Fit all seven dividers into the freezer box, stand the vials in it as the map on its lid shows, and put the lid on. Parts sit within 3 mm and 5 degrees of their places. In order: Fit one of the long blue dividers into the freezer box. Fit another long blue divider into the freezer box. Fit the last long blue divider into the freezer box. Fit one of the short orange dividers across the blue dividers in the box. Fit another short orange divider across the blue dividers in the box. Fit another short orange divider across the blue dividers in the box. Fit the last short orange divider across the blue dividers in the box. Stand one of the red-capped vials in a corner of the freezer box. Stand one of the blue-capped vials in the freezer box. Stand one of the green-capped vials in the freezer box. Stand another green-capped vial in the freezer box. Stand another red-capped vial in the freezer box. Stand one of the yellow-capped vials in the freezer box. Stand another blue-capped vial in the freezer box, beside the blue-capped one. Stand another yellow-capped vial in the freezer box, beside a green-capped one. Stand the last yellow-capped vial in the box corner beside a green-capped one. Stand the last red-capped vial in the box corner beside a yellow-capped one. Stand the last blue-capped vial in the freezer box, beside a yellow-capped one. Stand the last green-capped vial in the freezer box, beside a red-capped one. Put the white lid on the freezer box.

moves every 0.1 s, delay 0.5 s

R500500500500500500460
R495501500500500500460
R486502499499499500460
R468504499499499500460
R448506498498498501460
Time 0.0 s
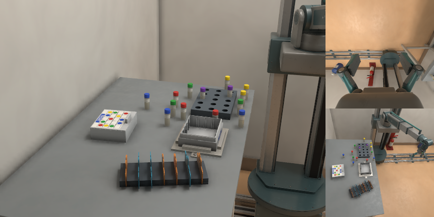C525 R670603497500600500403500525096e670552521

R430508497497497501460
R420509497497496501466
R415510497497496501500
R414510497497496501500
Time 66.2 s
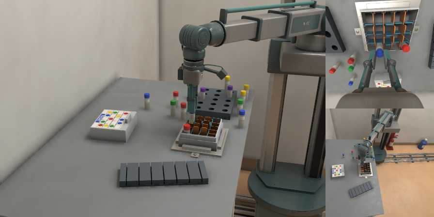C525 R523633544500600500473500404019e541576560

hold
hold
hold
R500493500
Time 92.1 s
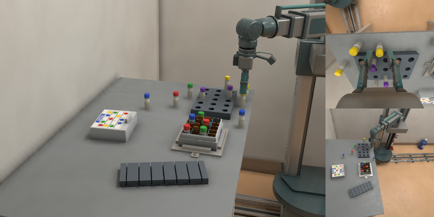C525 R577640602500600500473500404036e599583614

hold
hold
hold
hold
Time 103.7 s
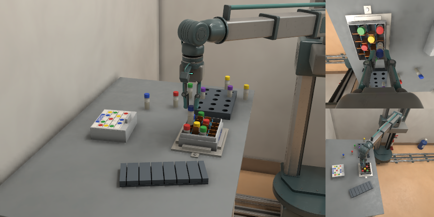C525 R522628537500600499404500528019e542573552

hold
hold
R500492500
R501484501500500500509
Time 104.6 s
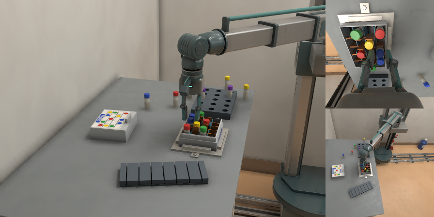C525 R522637537500600499404500528027e542581552

R551498563500535500500
R553499567500538500500
R554500567500538499500
R554500567501538499500
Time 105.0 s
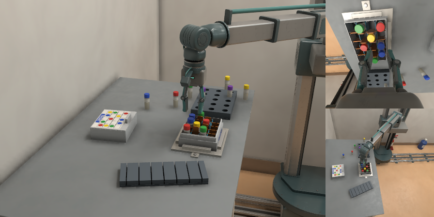C525 R524630540500600499406500533036e544575555

R554500567501538499500
R555500568501538500500
R555500568500539500500
R555501568500539500500
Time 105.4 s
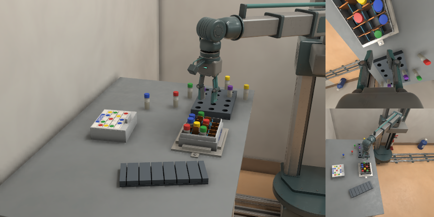C525 R539629560500600499425500566036e560574574

R554501567500538500500
R552504564500536499500
R548507559501534499500
R536512545501526499500
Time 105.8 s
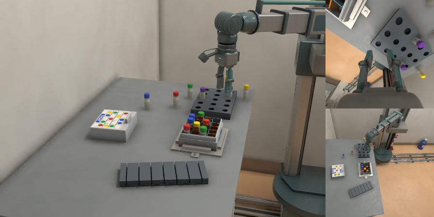C525 R556629583500600499460500591036e578574596

R524514529501517500500
R512511515
R505506506500504500500
hold
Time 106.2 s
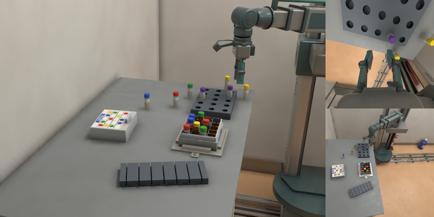C525 R574629605499600499502501600036e596575617

hold
hold
R500506499
R500512499
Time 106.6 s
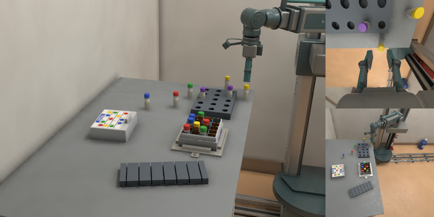C525 R583633618500600499526501596036e607579628

R499514499
R499512500
R500510500
R500510500
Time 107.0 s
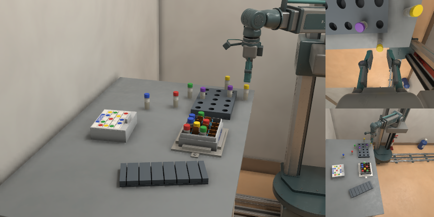C525 R584634618500600499528501596036e607579628

R500507500
R500504500
hold
R500500500500500500478
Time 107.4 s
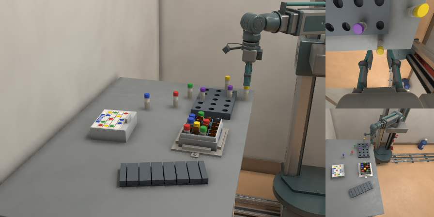C525 R583638618500600499528501596036e607582628

R500500500
hold
hold
hold
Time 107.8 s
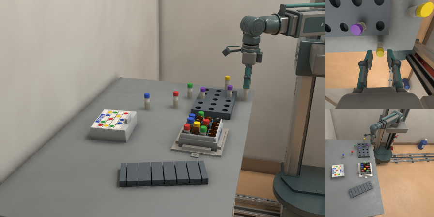C525 R584640618500600499528501596036e607584628

hold
hold
hold
R500491500
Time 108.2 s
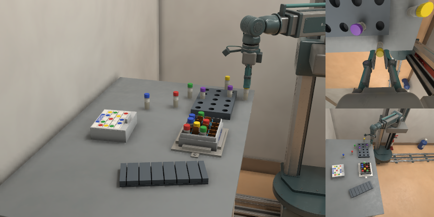C525 R584640618500600499528501596019e607584628

R500480500
R499461499
R496447495
R486443480
R475450463
R464466445
R456481435
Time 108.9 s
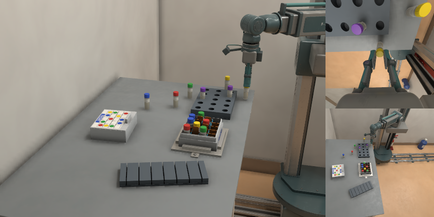C525 R584638618500600499528501596019e607582628

R453492429
R451498428
R452500427
R452500428
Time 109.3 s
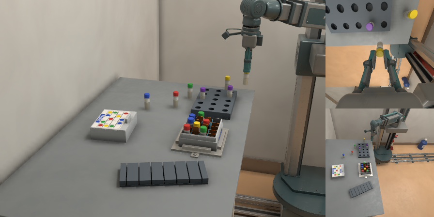C525 R580621613499600499528501596019e603568624

R452500428
R452500429
R453502430
R456505435
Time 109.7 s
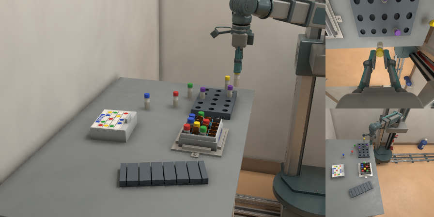C525 R566616591500600500528500596019e587564603

R466508449
R477510466
R489507482
R495504493
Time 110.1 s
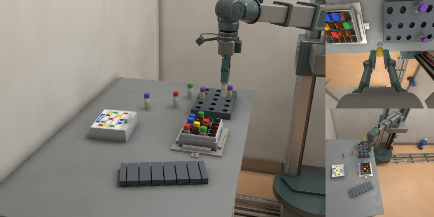C525 R551616567500600500528500596019e571563580

hold
hold
hold
hold
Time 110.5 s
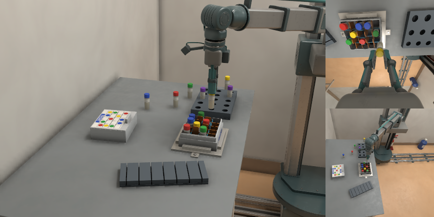C525 R539618548500600500528500596019e559564563

hold
R500505500
R501511500
R501522499
R501531499
R500537500
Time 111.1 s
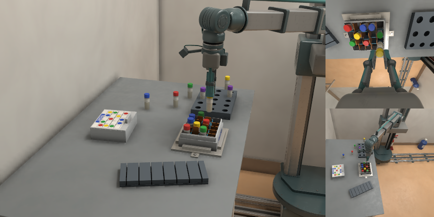C525 R538619546500600499528501596019e557565561

R499538500
R500531500
R500521500500500500510
R500511500500500500508
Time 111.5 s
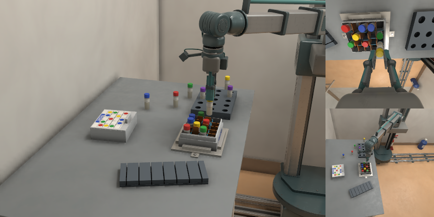C525 R538624546500600500528500596019e558568561

R500505500
hold
hold
hold
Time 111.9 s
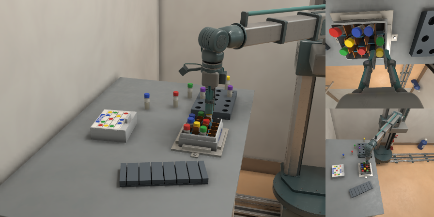C525 R538635546500600500528500596019e558579561

hold
hold
R500492500
R500484502500500500509
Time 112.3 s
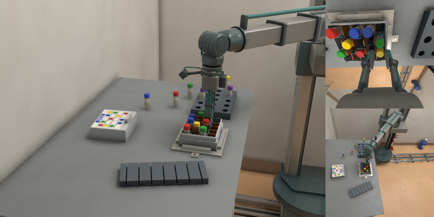C525 R538637546500600500528500596027e558581561

R503480508
R506482518
R513489537
R519494555
R524498570
R526499577
R527500580
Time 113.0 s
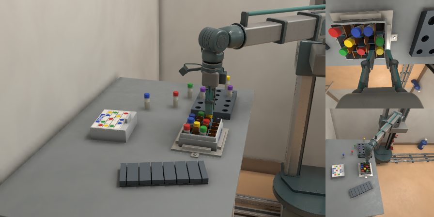C525 R538633546500600499528501596031e558578562

R527500580
R528500581
R528500581
R528500581
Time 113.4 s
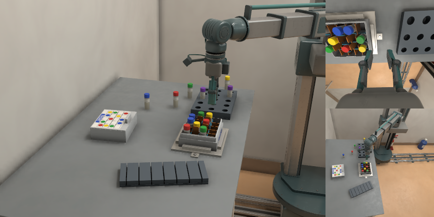C525 R543630562500600499528501596036e563575576

R528500581
R527500580
R527501580
R526501577
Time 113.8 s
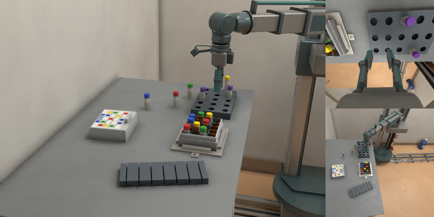C525 R551630588500600499528501596036e573576601

R525503572
R519507555
R512511536
R505510518
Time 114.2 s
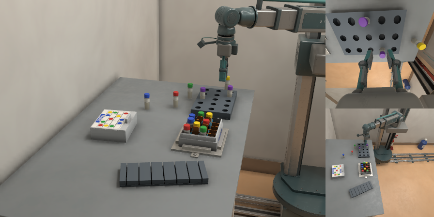C525 R559630616500600499528501596036e583576625

R502506507
hold
hold
hold
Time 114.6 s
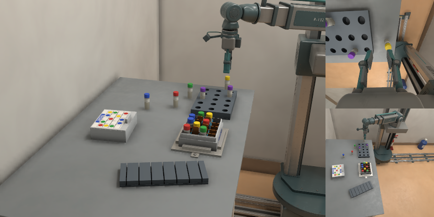C525 R567631640500600499528501596036e591577645

R500506499
R500512498
R500514498
R500512499
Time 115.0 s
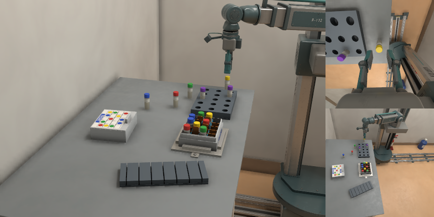C525 R568634644500600499528501596036e593579649

R500510500
R500510500
R500507500
R500504500
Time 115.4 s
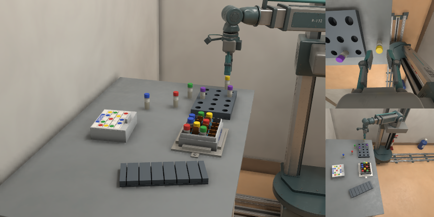C525 R568636644500600500528500596036e593580649

hold
R500501500500500500478
hold
hold
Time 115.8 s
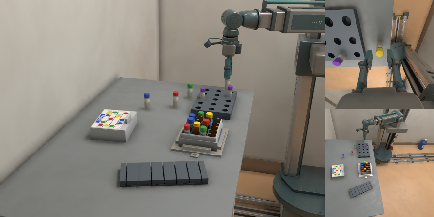C525 R568640644500600500528500596036e593583648

hold
hold
hold
hold
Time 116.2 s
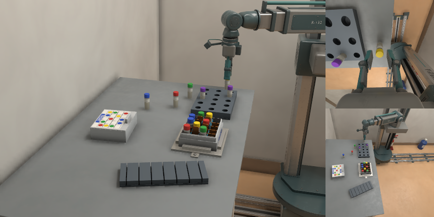C525 R568640644500600500528500596035e593584648

hold
R500491500
R500479500
R500459499
R499446495
R495448482
R490460465
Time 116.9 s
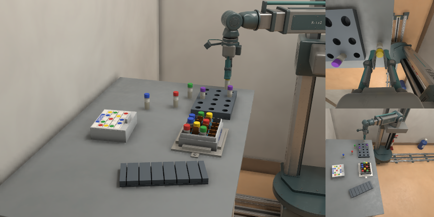C525 R568640644500600500528500596019e593584648

R484477444
R479490428
R477497419
R476500416
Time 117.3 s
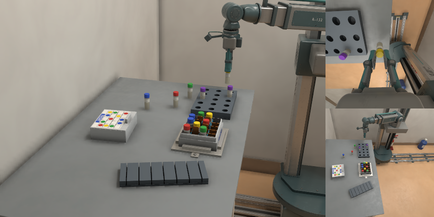C525 R568630643500600499528501596019e593576648

R476500415
R476500415
R476500415
R476500416
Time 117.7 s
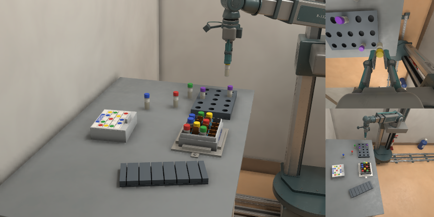C525 R564619628500600500528500596019e588567635

R476500416
R476500416
R476500416
R476500416
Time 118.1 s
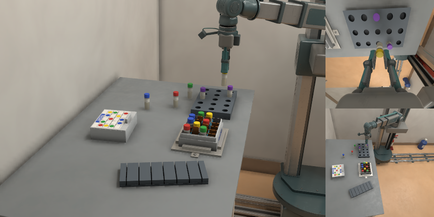C525 R557619600500600500528500596019e579566611

R476500416
R476500416
R477500418
R478500424
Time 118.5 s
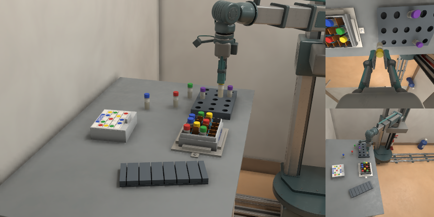C525 R550619572500600500528500596019e571566586

R483500439
R488500457
R494500476
hold
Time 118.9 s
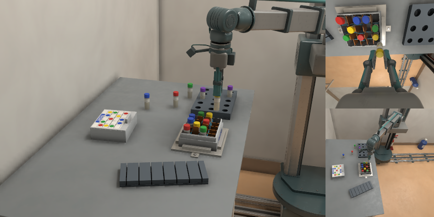C525 R543619544500600500528500596019e562566560

hold
hold
hold
hold
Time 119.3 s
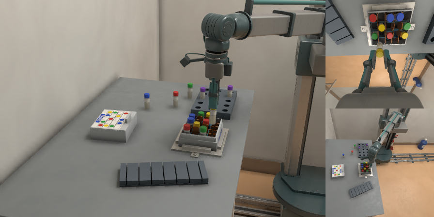C525 R537619522500600500528500596019e555565539

hold
R499500501
hold
hold
hold
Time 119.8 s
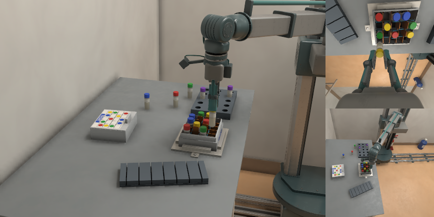C525 R536619520500600500528500596019e555565537

hold
R500505500
R500511500
R500522500
R500531500
R500537500
R500539500
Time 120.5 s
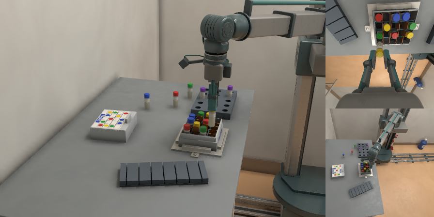C525 R536619520500600500528500596019e555565537

R500531500
R500522500500500500510
R500511500500500500508
hold
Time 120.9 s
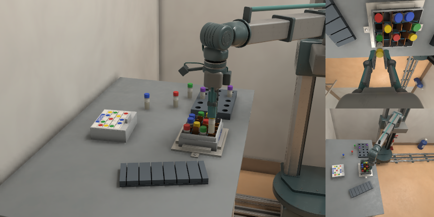C525 R536627520500600500528500596019e555570537

hold
hold
hold
hold
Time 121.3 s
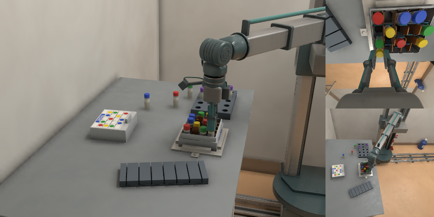C525 R536637520500600500528500596019e555580537

hold
R500492500
R500484501500500500509
R499479505
R497479512
R492484529
R487490548
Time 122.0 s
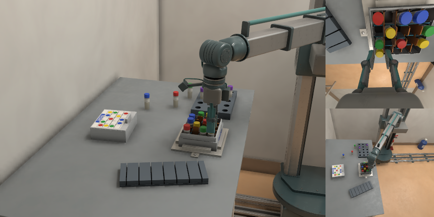C525 R536637520500600500528500596027e555581537

R483495565
R480498575
R479499579
R478499581
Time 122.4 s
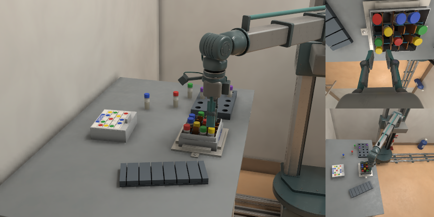C525 R536632521500600500528500596035e554576538

R478499582
R478500582
R478501582
R478501581
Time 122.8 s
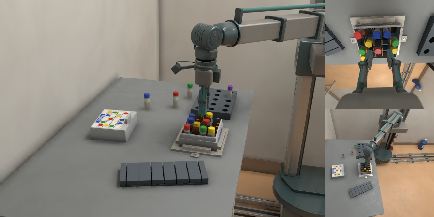C525 R530629542500600499528501596036e549574561

R479504578
R480507572
R485512555
R490514536
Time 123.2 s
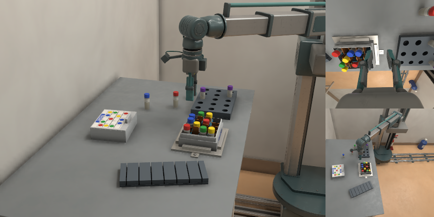C525 R522629566500600499528501596036e544574579

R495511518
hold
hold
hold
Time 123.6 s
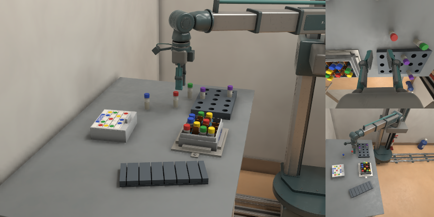C525 R515630592500600499528501596036e538575602

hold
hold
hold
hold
